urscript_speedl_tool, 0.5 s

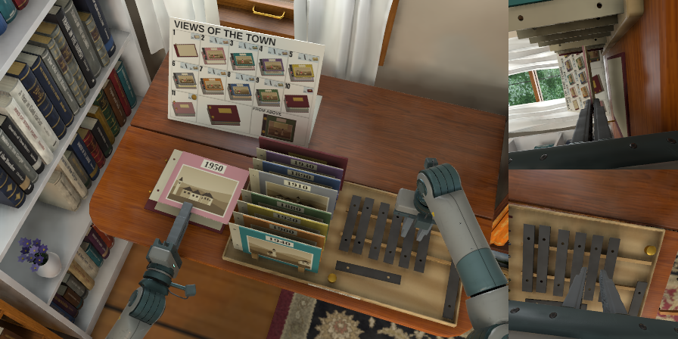R 334 1254 524, 0 100 0, 95 0 -30, 27. L -225 1241 595, 31 0 95, 0 100 0, 4. Base. Camera 1305, -4 87 49, 100 4 0

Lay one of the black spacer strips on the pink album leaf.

speedl(in_tool([0.002, -0.002, 0.041, 0.00, 0.00, 0.02]), a=5) # right
rq_move(202) # right
speedl(in_tool([0.000, 0.000, 0.000, 0.00, 0.00, 0.00]), a=5) # left
rq_move(255) # left
set_base([0.000, 0.000, 0.000])
